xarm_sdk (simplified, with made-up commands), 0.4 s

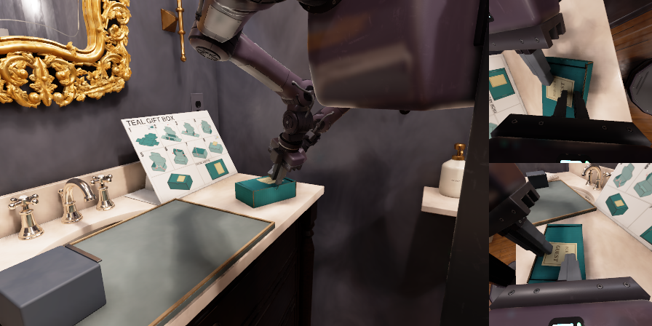R 575 -100 70, -12 84 -54, 98 17 5, 0. L 515 -79 72, 44 3 -90, -90 -7 -44, 12. Base. Camera -222 409 344, 87 -44 -24, -46 -89 -3
right.set_servo_cartesian([574.9, -99.6, 70.0, 174.8, -57.4, 104.2])
right.set_gripper_position(0)
left.set_servo_cartesian([514.9, -79.4, 71.6, -154.1, -0.1, -85.3])
left.set_gripper_position(94)
base.move(0.0, 0.0, 0.0)

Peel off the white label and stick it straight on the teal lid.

right.set_servo_cartesian([573.9, -100.8, 64.9, 175.5, -56.7, 103.5])
right.set_gripper_position(1)
left.set_servo_cartesian([500.4, -81.1, 82.1, -150.6, 0.2, -85.3])
